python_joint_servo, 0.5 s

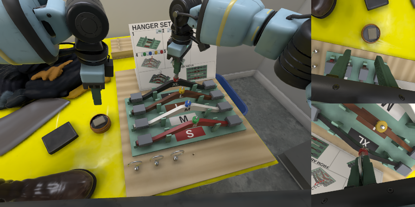R joints 124 12 -99 55 -80 87 165, 641 -105 178, -1 -1 -100, -84 54 1, 4. L joints 129 31 -94 103 98 -103 -7, 479 160 225, -4 22 -98, 98 20 0, 48. Torso joints 388. Base. Head -2 52. Camera 196 -3 534, 61 -2 -79, -4 -100 0
right.servo_j([2.171, 0.202, -1.736, 0.960, -1.401, 1.527, 2.883])
right.gripper.move(0.004)
left.servo_j([2.253, 0.539, -1.632, 1.796, 1.706, -1.791, -0.125])
left.gripper.move(0.048)
torso.move(0.388)
base.move(0.000, 0.000, 0.000)
head.move(-0.036, 0.909)

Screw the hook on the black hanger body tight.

right.servo_j([2.166, 0.206, -1.727, 0.964, -1.408, 1.526, 2.733])
right.gripper.move(0.057)
